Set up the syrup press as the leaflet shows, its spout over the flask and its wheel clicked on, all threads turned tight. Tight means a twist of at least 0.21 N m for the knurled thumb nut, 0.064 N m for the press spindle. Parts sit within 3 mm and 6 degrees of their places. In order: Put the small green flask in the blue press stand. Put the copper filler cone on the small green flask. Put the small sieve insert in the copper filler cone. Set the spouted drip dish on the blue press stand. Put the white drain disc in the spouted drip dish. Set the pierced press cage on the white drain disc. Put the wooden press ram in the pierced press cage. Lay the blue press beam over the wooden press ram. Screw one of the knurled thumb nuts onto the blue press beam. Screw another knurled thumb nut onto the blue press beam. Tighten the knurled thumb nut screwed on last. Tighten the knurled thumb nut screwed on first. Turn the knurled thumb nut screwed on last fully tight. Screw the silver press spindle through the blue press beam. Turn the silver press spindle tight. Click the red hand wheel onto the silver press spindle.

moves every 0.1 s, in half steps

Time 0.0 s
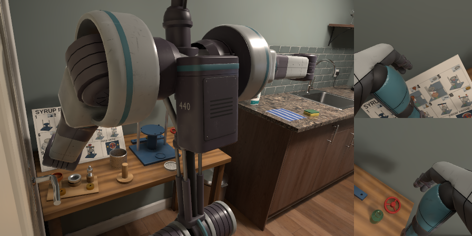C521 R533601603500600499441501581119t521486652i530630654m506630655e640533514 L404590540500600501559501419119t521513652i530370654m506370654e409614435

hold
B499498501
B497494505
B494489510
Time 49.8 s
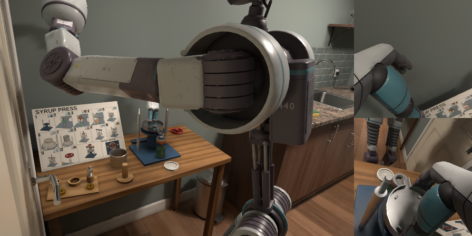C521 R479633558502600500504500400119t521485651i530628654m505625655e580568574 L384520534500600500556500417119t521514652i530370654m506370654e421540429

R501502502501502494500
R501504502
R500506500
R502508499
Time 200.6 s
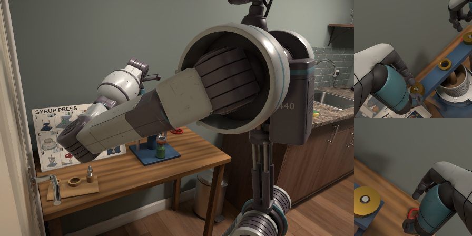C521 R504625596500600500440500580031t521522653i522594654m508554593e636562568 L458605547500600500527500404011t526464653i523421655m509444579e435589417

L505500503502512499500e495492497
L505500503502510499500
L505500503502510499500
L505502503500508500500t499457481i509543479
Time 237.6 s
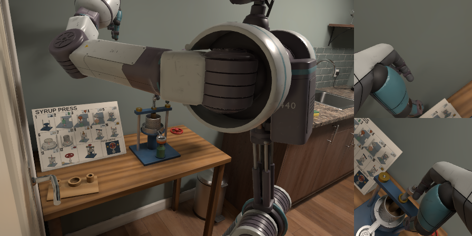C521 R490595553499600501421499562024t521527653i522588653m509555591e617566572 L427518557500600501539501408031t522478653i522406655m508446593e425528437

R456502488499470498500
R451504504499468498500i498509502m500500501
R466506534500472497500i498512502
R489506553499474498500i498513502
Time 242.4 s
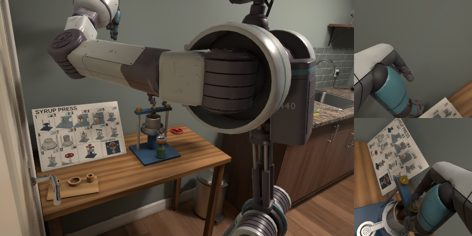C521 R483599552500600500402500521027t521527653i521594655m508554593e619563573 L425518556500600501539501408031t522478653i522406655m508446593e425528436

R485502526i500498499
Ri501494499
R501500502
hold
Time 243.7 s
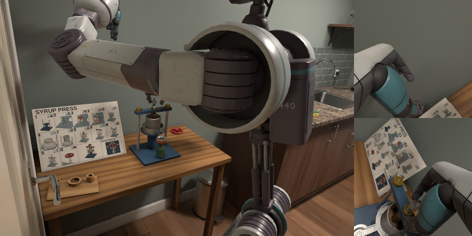C521 R481599556500600500402500521024t521527653i522589655m508554593e617564573 L425518556500600501539501408031t522478653i522406655m508446593e425528436

R506500508
R506500510
R507502512
R507502512i499497500
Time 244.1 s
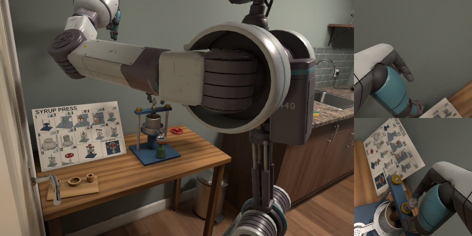C521 R482599558500600500402500521025t521527653i522591655m508554593e618563573 L425518556500600501539501408031t522478653i522406655m508446593e425528436

R507502512
R508502509i500496500
R508502509i500495499
R509500508
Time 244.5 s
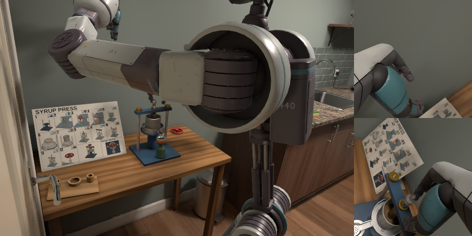C521 R483599560500600500402500522025t521527653i522590655m508554593e620562573 L425518556500600501539501408031t522478653i522406655m508446593e425528436

R511500507
R512500505
R513500503i500496500
R511500501
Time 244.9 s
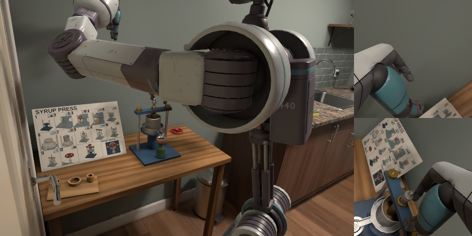C521 R485599562500600500402500522024t521527653i522588655m508554593e623561572 L425518556500600501539501408031t522478653i522406655m508446593e425528436

R512500498
R512500498
R512500495
R512502495i499499499
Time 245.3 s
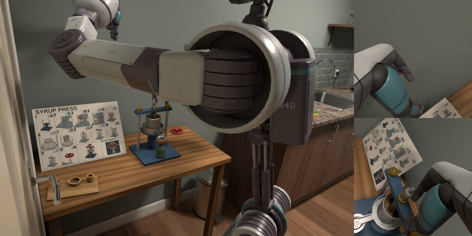C521 R488599561500600500402500522023t521527653i522587655m508554593e626559572 L425518556500600501539501408031t522478653i522406655m508446593e425528436

R511502491i499500499
R509502489
R507500489i499500500
R504500486i499501500
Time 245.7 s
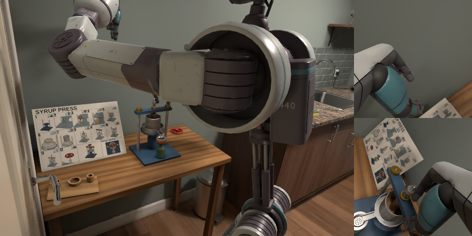C521 R490600560500600500402500522023t521527653i522587654m508554593e628558572 L426518556500600501539501408031t522478653i522406655m508446593e425528436

R503500485
R498500501500500500500i499502500
hold
Ri499504500
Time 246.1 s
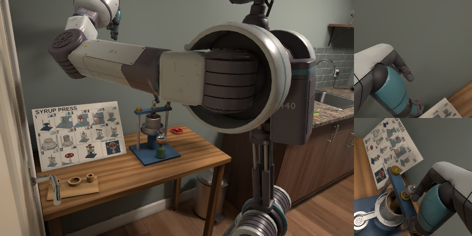C521 R490600560500600500403500523023t521527653i522586654m508554593e628558572 L426518556500600501539501408031t522478653i522406655m508446593e425528436

hold
Ri498505501
hold
Ri498505501
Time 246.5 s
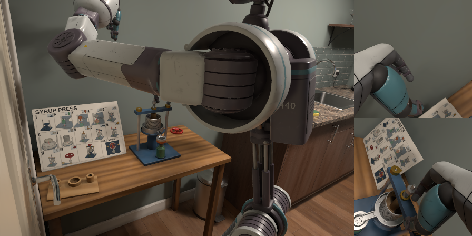C521 R490599560500600500403500522023t521527653i522588655m508554593e628558572 L426518556500600501539501408031t522478653i522406655m508446593e425528436

Ri499505500
R499502498500498500500
R501502504
R501500510497498500500i499505501
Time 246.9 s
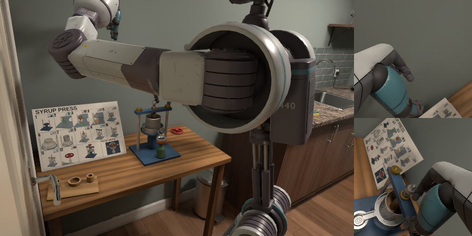C521 R490600561500600500402500522025t521527653i522591655m508554593e629557571 L426518556500600501539501408031t522478653i522406655m508446593e425528436

R483500517497498500500
R463498521500498500500i500498500
R454500510i500496499
R454500494
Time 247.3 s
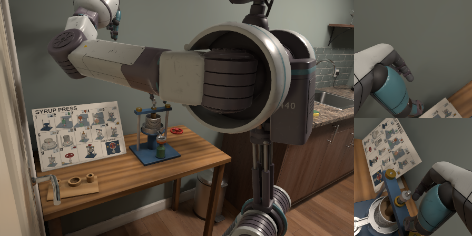C521 R483600563500600499402500521025t521527653i522591655m508554593e623561572 L425518556500600501539501408031t522478653i522406655m508446593e425528436

R461502478i500498500
R470500470
R484502477
R494500490
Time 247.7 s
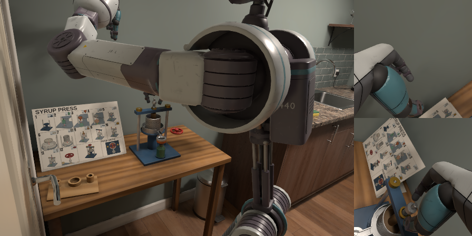C521 R478600559500600499402500521024t521527653i522590655m508554593e615566573 L425518556500600501539501408031t522478653i522406655m508446593e425528436

hold
hold
hold
hold
R502500499
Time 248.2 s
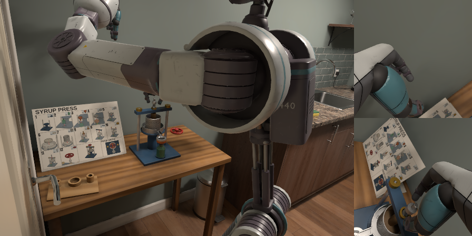C521 R478600559500600499402500521024t521527653i522590655m508554593e615566573 L425518556500600501539501408031t522478653i522406655m508446593e425528436

hold
hold
hold
R500502500t500502500i500496500
Rt501504500i501494500
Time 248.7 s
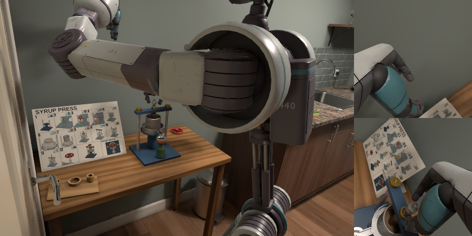C521 R478600558500600499402500521022t521528653i522588655m508554593e615566573 L425518556500600501539501408031t522478653i522406655m508446593e425528436

Rt500504500i501494500
Rt500503500i501494500
Rt500503500i501494500
Rt500503500i500494500
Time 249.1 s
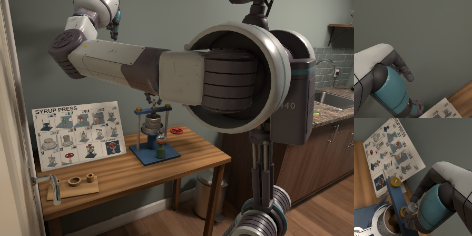C521 R478600558500600499402500521014t522532653i524580655m508554593e615566573 L425518556500600501539501408031t522478653i522406655m508446593e425528436

Rt500503500i500494500
Rt500504500i501494500
Rt500504500i500499499
Rt500504500i500500499
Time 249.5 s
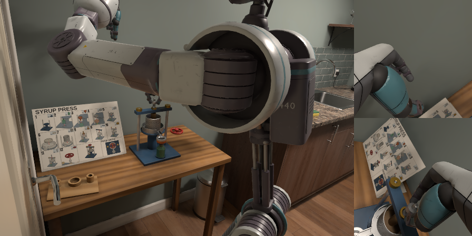C521 R478600558500600499402500521010t522536653i523577655m508554593e615566573 L425518556500600501539501408031t522478653i522406655m508446593e425528436

Rt500504499i501492498m500500499
Rt501516496i503478494m500500497
Rt503528490i506467487m500499496
Rt504532488i507464484m500500496
R502500499500504500500t504533487i507464484m500500496
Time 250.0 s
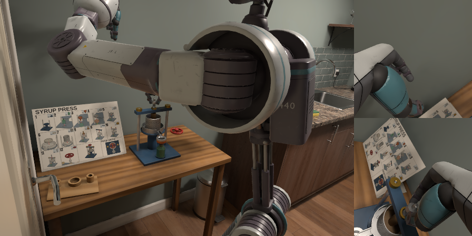C521 R478600559500600499402500521006t521537653i524575655m508554589e615566573 L425518556500600501539501408031t522478653i522406655m508446593e425528436

R502500499500512500500m500500496
R502500499500520500500m500500496
R502498499500522500500m500500496
R502498499500520500500
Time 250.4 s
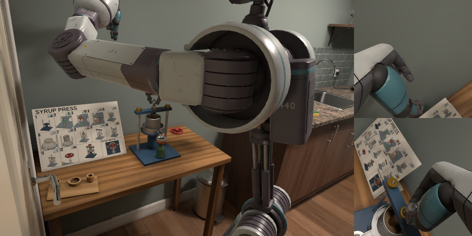C521 R478600558499600499405500532006t521538653i524575655m508554584e614567572 L425518556500600501539501408031t522478653i522406655m508446593e425528436

R502498499500520500500m500500496
R502498499500520500500
R502498499500520500500
R502498499500520500500m500501498
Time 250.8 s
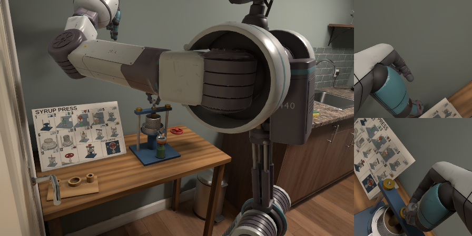C521 R478600559499600499410499544006t521538653i524575655m509554580e613569572 L425518556500600501539501408031t522478653i522406655m508446593e425528436

R502498499499520498500
R502498499499520498500
R500498497502520499500
R500498497502520499500
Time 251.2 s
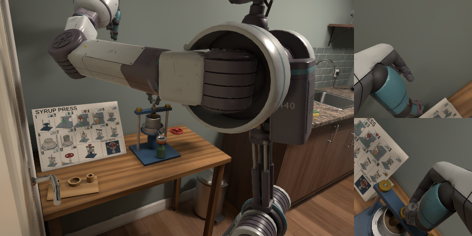C521 R478600559499600499418500557007t521538653i524575655m509555579e610571572 L425518556500600501539501408031t522478653i522406655m508446593e425528436

R500498497500520500500e483504501
R500498497500520500500
R500498497500520500500
R500498497499520498500
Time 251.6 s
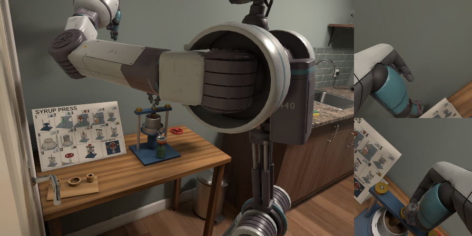C521 R478600559499600499426499568007t521538653i524575655m509555579e607572571 L425518556500600501539501408031t522478653i522406655m508446593e425528436

R500498497499518498500
R500498497500518500500
R500498497502520499500
R500498497502520499500
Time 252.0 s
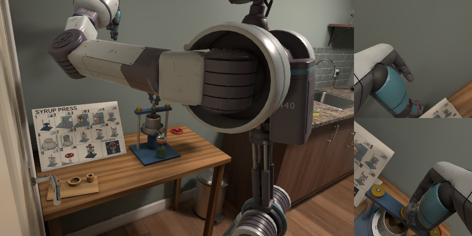C521 R478600559499600500436499577007t521538653i524575655m509555579e603575571 L425518556500600501539501408031t522478653i522406655m508446593e425528436

R497498497499520498500
R499498496499520498500
R499498496500520500500
R499498496500516500500
